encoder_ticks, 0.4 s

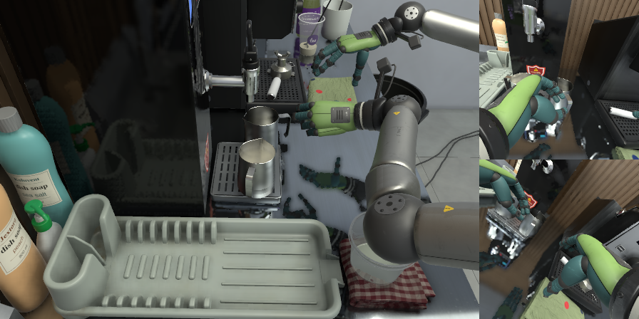R joints 57 32 -46 62 90 -50 -44, 728 -182 161, 22 26 -94, 61 71 34, 96, tips 15 -12 123, 21 106 124, 4 106 125, -13 107 122, -28 104 102. L joints 59 10 -81 80 -9 -85 145, 691 0 148, 73 -26 -63, -50 -84 -23, 18, tips 15 -30 124, 23 -64 126, 6 -63 126, -10 -40 66, -22 -39 59. Camera 270 667 694, 52 -54 -66, -72 -69 0
2691,2408,1530,2751,3067,1477,1544,96,15,-12,123,21,106,124,4,106,125,-13,107,122,-28,104,102,2718,2167,1123,2957,1940,1078,3692,18,15,-30,124,23,-64,126,6,-63,126,-10,-40,66,-22,-39,59

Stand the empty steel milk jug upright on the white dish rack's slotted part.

2691,2408,1530,2751,3068,1477,1544,96,15,-12,123,21,106,124,4,106,125,-13,107,122,-28,104,102,2675,2130,1145,2900,1855,1049,3880,19,15,-30,125,23,-64,126,6,-63,126,-10,-41,66,-21,-39,60
